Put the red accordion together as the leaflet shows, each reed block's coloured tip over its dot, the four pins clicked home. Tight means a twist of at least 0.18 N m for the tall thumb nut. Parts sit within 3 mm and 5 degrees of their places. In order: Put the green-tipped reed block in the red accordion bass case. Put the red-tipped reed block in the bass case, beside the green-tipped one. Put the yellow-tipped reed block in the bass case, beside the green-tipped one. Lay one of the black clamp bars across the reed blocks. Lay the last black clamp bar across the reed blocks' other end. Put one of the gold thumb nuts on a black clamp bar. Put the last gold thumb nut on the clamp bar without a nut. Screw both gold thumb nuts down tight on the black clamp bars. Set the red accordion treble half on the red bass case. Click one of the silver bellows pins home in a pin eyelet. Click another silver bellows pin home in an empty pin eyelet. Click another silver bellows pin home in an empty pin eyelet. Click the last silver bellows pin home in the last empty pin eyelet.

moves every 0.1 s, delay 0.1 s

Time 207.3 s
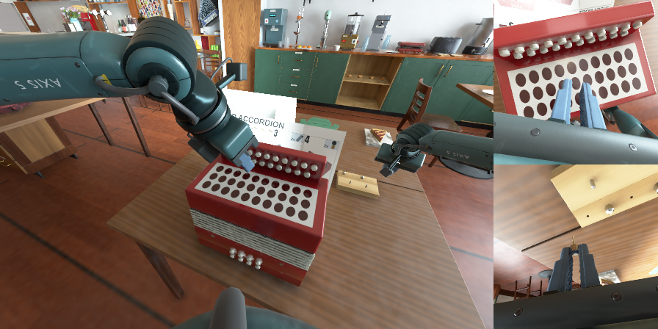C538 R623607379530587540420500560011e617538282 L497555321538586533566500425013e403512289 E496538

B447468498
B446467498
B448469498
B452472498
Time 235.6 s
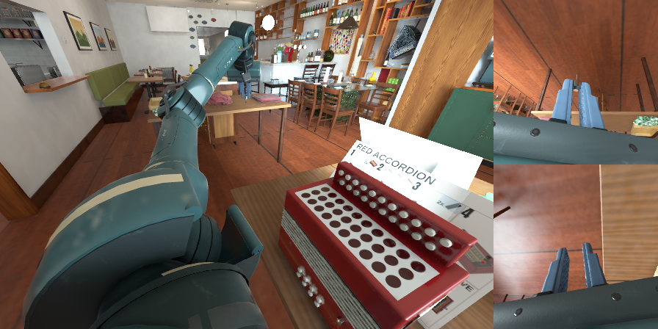C531 R634586195524597493458517589020e587529131 L496537438506587550401500511011e459528356 E563532

B513532547
B512529542
B510524536
B509520530
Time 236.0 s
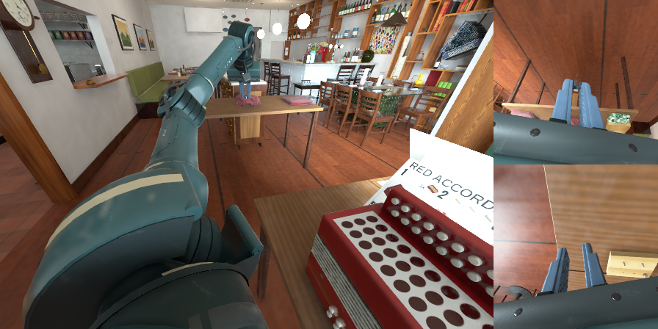C531 R634586195524597493458517589020e587529131 L496537438506587550401500511011e459528355 E563532

B507515524
B505510516
B502505508
hold
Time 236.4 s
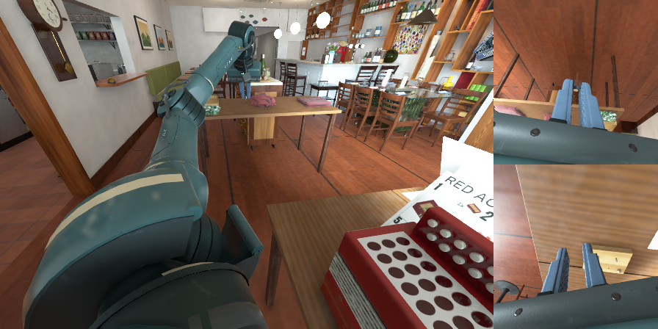C531 R634586195524597493458517589020e587529131 L496537438506587550401500511011e459528356 E563532

hold
hold
hold
hold
hold
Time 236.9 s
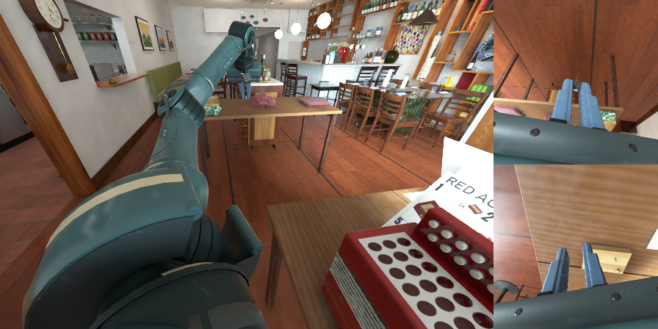C531 R634586195524597493458517589020e587529131 L496537439505586550401500511011e459528356 E563532

E498500
E482501
E455504
E421508
E389512
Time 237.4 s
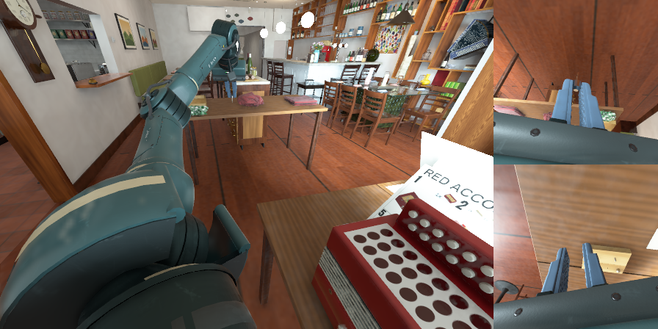C532 R637586216525597497445517582020e600529146 L464537436498586550400500496011e441528349 E554532

E366514
E355515
E356515
E371514
